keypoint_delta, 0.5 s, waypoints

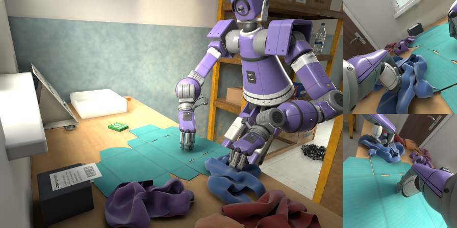R 79 399 763, 0 100 -4, -3 -4 -100, 0, tips 13 46 122, 21 49 125, 4 49 124, -13 51 122. L 203 401 607, -30 94 -16, 67 33 67, 0, tips 21 -44 80, 17 -48 125, 6 -43 74, -10 -40 66. Base. Camera 1155, 1 33 94, 100 -2 0

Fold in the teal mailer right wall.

R498519500499499510499501510t506525487i498484492m501492496r500500500 L505475494502502503502502503t501500501i499497501m500500500r500500501 B500501500
